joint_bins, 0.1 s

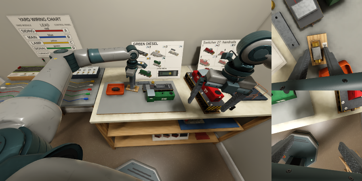R joints 99 44 -84 124 -78 96 -100, 486 -192 193, 0 0 -100, 0 -100 0, 128. L joints 84 40 -88 96 85 -88 -30, 637 229 44, 0 0 -100, -100 -7 0, 40. Torso joints 639. Camera 131 27 564, 65 23 -73, 33 -94 0

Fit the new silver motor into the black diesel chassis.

128 128 128 128 128 128 128 255 128 128 128 128 128 128 128 0 128
